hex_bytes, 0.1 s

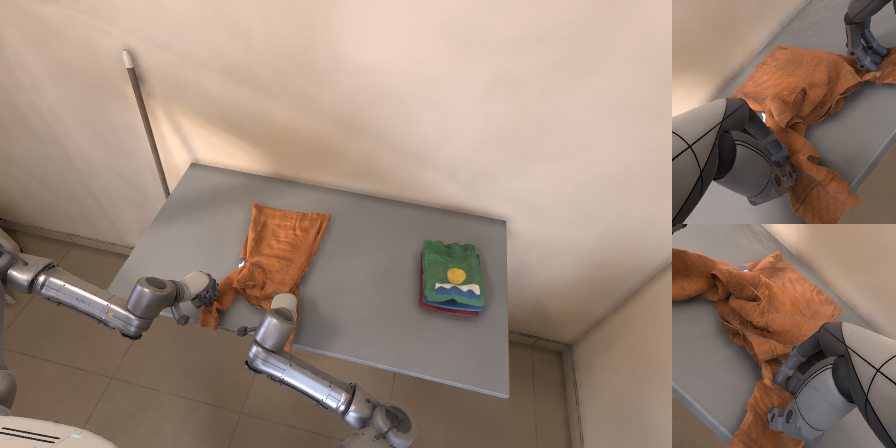R -138 1087 506, 0 100 3, 5 -3 100, 25, tips 16 31 133, 25 72 135, 6 73 135, -11 71 132. L -346 1054 542, 2 100 3, -53 3 -85, 0, tips 18 -48 131, 19 -63 136, 7 -60 135, -11 -55 131. Base. Camera 1104, 1 79 62, 100 -1 0

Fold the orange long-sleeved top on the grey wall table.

8008077F7800800800FFF81285F7CA7FA7C77E48007E37F18007F2800800800800800800800FEE800800800800800800800800800800800800800800800
